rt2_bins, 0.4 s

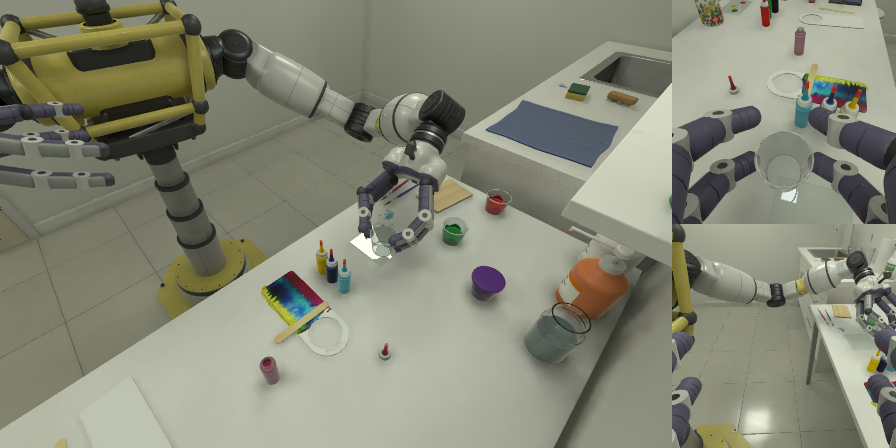R 482 -114 349, -12 94 -31, 99 14 2, 202, tips 29 -117 235, 29 116 235, -29 116 235, -29 -116 235. L 847 380 121, 34 -75 -56, -91 -41 -1, 52, tips 29 39 234, 29 -39 234, -29 -41 234, -29 42 234. Camera 1242 9 673, -61 37 -70, 53 85 -1

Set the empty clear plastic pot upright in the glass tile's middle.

0 128 128 128 128 128 128 0 128 128 128 128 128 128 128 128 128 128 128 128 89 158 110 128 128 162 189 128 128 128 128 128 128 128 128 128 128 128 128
